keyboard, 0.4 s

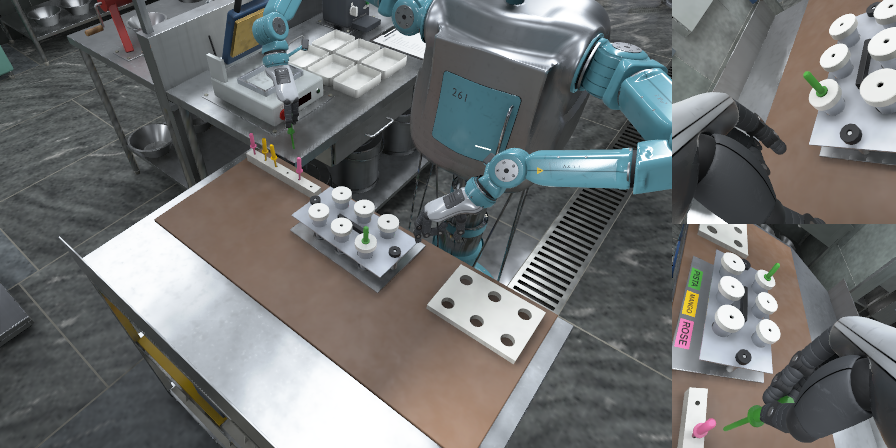R -134 696 1026, -2 100 3, 25 3 -97, 1, tips 16 38 124, 21 51 125, 4 58 125. L 202 749 658, 0 100 0, 100 0 8, 46, tips 15 -5 125, 15 -88 126, 6 -43 74. Base. Camera 1798, -2 73 68, 100 2 0

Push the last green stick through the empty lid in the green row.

R> d64 r2 s63 q5 x1 L> x1
